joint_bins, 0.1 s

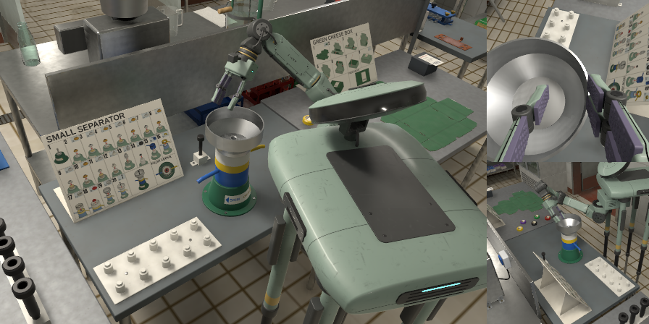R joints 34 104 -52 88 -36 103 -47, 578 197 372, -41 51 -76, 79 62 -1, 44. Torso joints 605. Base. Camera -557 498 1130, 72 -24 -65, -26 -96 8

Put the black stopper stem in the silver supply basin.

120 128 123 113 122 132 120 93 128 128 128 128
